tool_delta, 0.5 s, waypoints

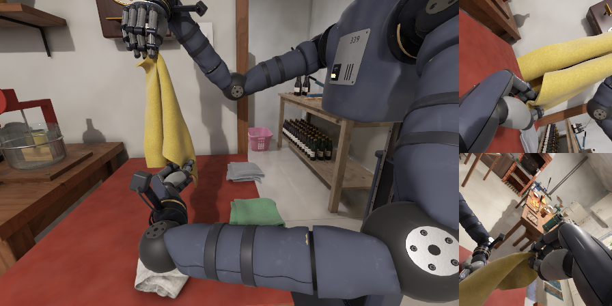R -166 -45 491, -8 92 -37, 2 -37 -93, 0, tips 17 47 122, 22 60 126, 4 50 123, -12 50 122, -28 52 110. L -106 198 467, 47 -22 86, 85 -14 -50, 0, tips 16 -42 123, 21 -55 125, 4 -55 124, -13 -50 122, -28 -52 110. Base. Camera 1161, -1 35 94, 100 3 0

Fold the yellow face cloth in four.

R501489501501498511500t500512495i498485495m500500500r500501500l500502500 L509508479501485504500t502483492i499511496m500504498r500500500l500499500
